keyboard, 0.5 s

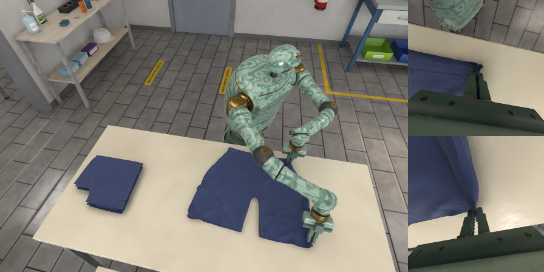R 430 1069 348, -10 90 -42, 97 0 -24, 8. L 437 1079 764, -1 100 0, 97 1 -24, 5. Base. Camera 1106, -2 75 66, 100 3 0

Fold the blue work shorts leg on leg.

R> a39 r51 w11 k1 x4 L> a22 r31 w6 i1 j4 x2
